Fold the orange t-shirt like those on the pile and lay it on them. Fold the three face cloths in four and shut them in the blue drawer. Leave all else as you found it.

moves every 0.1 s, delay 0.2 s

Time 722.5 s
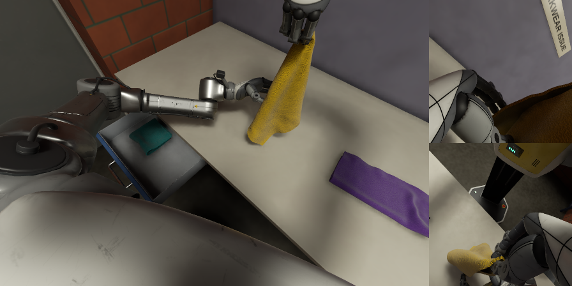C558 R546546342526588540450548428000t518545633i524561636m507556634r489553631e608508290 L552605355572500431431500428043t514479634i525419635m507419635r488419631e420589339 E522558

Rt501517493
Rt501517493
Rt501517493
Rt501517493
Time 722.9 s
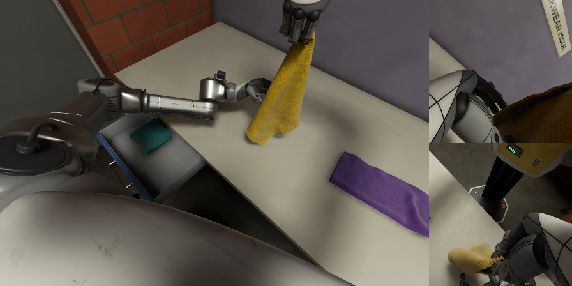C558 R546546342526588540450548428000t518545633i524561636m507556634r489553631e608508290 L552605355572500431431500428043t514479634i525419635m507419635r488419631e420589339 E522558

Rt501517493
Rt501517493
Rt501517493
Rt501517493
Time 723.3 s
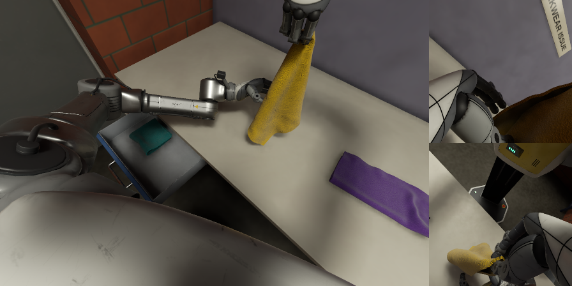C558 R546546342526588540450548428000t518545633i524561636m507556634r489553631e608508290 L552605355572500431431500428043t514479634i525419635m507419635r488419631e420589339 E522558

Rt501517493
Rt501517493
Rt501517493
Rt501517493
Rt501517493
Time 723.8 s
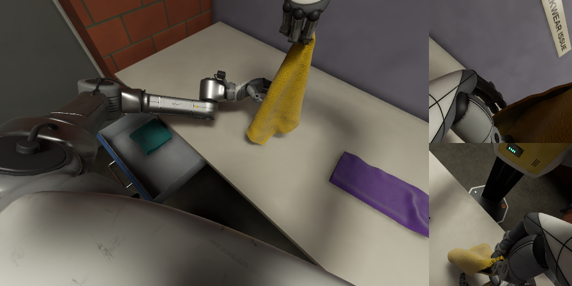C558 R546546342526588540450548428000t518545633i524561636m507556634r489553631e608508290 L552605355572500431431500428042t514479634i525420635m507420635r488419631e420589339 E522558

Rt501517493
Rt501517493 Lt501497500i500503500m500503500r500503500
Rt501517493 L501499499i500502500m500501500r500506500
Rt501517493 Lt501490498i500505499m500502499
Rt501517493 Lt500499500i500501500m500502500r500501500
Rt501517493 Lt500496500i500503500m500501500r500502500
Rt501517493 L500499499t499503501i500499501m500499501r500501500
Rt501517493 L501499500t500499500i500503500m500502500r500502500
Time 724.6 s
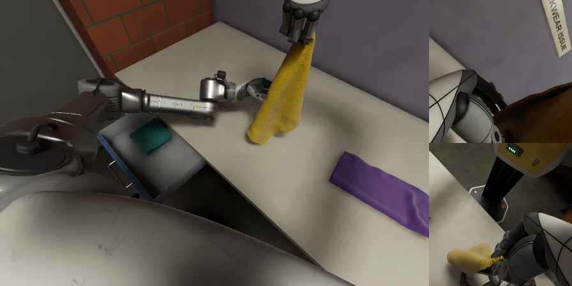C558 R546546342526588540450548428000t518545633i524561636m507556634r489553631e608508290 L552605355572500431431500428034t515473633i525423635m507422635r488424631e420589339 E522558

Rt501517493 Lt500499500i500501500m500501500r500502500
Rt501517493 Lt501490498i500506499m500503500r500503500
Rt501517493 Lt500499500i500501500r501500500
Rt501517493 L500499498t500499500i500502500m500501500r500501500
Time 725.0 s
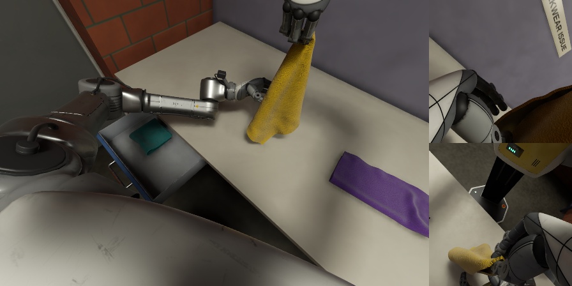C558 R546546342526588540450548428000t518545633i524561636m507556634r489553631e608508290 L553605356572500431431500428032t515473634i525425635m507423635r488426631e420589339 E522558

Rt501517493 Lt499504501i500499500m500502500r500498500
Rt501517493 Lr500499500
Rt501517493 Lt500501500i500501500m500501500r500501500
Rt501517493 Lt500498500i500503500m500503500r500503500
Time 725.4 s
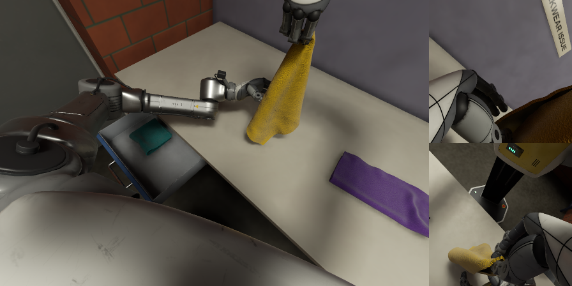C558 R546546342526588540450548428000t518545633i524561636m507556634r489553631e608508290 L552605356572500431431500428028t515471634i525427635m507425635r489426631e420589339 E522558

Rt501517493 L501499499i500501500m500501500r500505500
Rt501517493 Lt501491498i500503499m500502499r500504500
Rt501517493 Lt500499500i500501500m500502500r500501500
Rt501517493 Lt500497499i500502500m500501500r500501500
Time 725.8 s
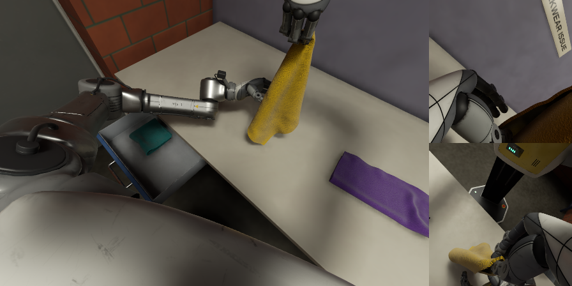C558 R546546342526588540450548428000t518545633i524561636m507556634r489553631e608508290 L553605356572500431431500428025t515469634i525429635m507428635r489430631e420589339 E522558

Rt501517493 Lt499504501i500498501m500499501r500498500
Rt501517493 Lt500501500i500499500m500500501r500500501
Rt501517493 Lt500494499i500504499m500502499r500503500
Rt501517493 Lt500500501i500503500m500503500r500503500
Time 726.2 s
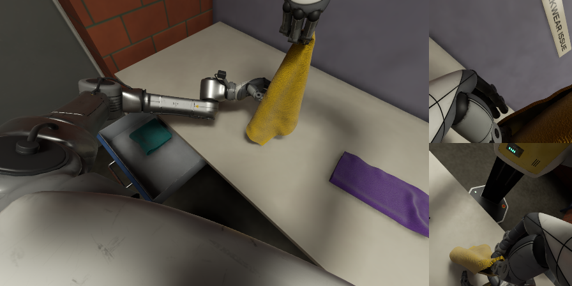C558 R546546342526588540450548428000t518545633i524561636m507556634r489553631e608508290 L553605356572500431431500428022t516468633i525430635m507428635r489430631e420589339 E522558

Rt501517493 L501499499t499502501i500499501m500501500r500503499
Rt501517493 Lt500496499i500501500m500503500r500503500
Rt501517493 Lt500501500i500501500m500501500r500499500
Rt501517493 L500499499t500498500r500501500
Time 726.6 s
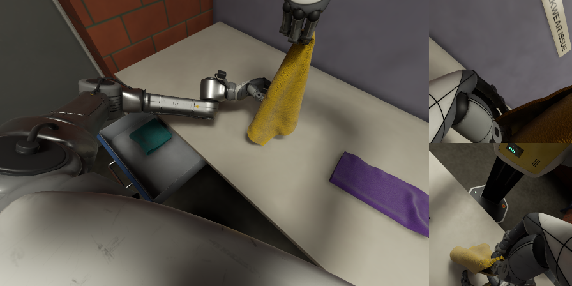C558 R546546342526588540450548428000t518545633i524561636m507556634r489553631e608508290 L553605356572500431431500428019t516466634i525431635m507431635r489434631e420589339 E522558

Rt501517493 Lt500492498i499505499m500502499r500502500
Rt501517493 Lt500501500i500501500m500501500r500499500
Rt501517493 Lt500501500r500499500
Rt501517493 L501499499t500497499i500502499m500502500r500503500
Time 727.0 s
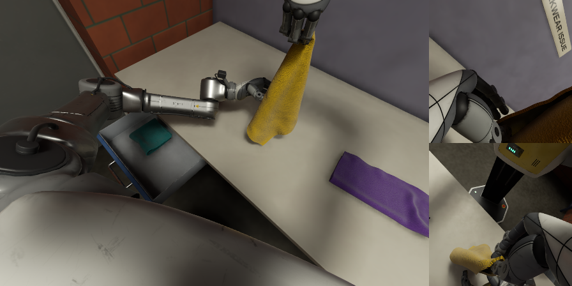C558 R546546342526588540450548428000t518545633i524561636m507556634r489553631e608508290 L553605356572500431431500428010t517461633i524435635m506433635r489435631e420589339 E522558

Rt501517493 Lt500501501i500501500m500502500r500503500
Rt501517493 Lt500499501i500502500m500503500r500502500
Rt501517493 Lt499501500i500499500m500501500r500502500
Rt501517493 Lt501490497i500505499m500503499r500503500
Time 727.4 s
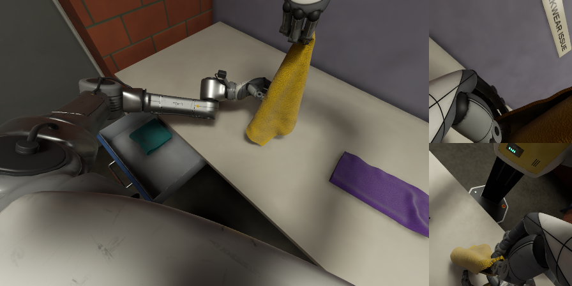C558 R546546342526588540450548428000t518545633i524561636m507556634r489553631e608508290 L553605356572500431431500428011t517462633i524436635m506435635r489437631e420589339 E522558

Rt501517493 Lt500499501i500501501m500501501r500499500
Rt501517493 Lt500498500i500501500m500501500r500501500
Rt501517493 Lt499506502i500498501r500498500
Rt501517493 Lt500503501i500499500
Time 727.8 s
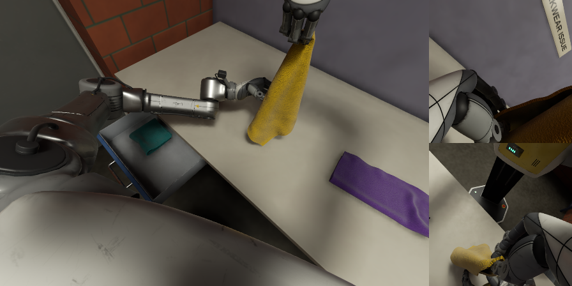C558 R546546342526588540450548428000t518545633i524561636m507556634r489553631e608508290 L553605356572500431431500428006t517460634i524438635m507437635r489437631e420589339 E522558

Rt501517493 Lt500501501m500501501r500502500
Rt501517493 Lt501496500i500504500m500504500r500505500
Rt501517493 Lt501495500m500504500r500505500
Rt501517493 Lt501495500i500504500m500505500r500506500
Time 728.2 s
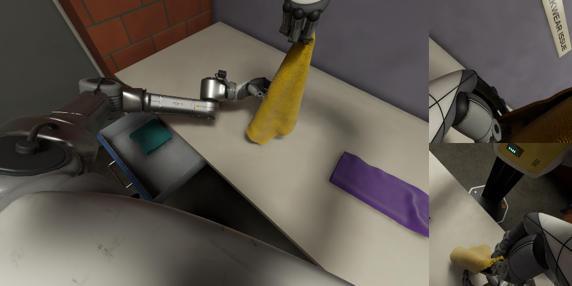C558 R546546342526588540450548428000t518545633i524561636m507556634r489553631e608508290 L553605356572500431431500428007t517461634i524437635m506438635r489439632e420589339 E522558

Rt501517493 Lt501496500i500505500m500505500r500506500
Rt501517493 Lt501495500i500505500m500505500r500506500
Rt501517493 Lt501494500i500506500m500506500
Rt501517493 Lt501497499i500507499m500507499
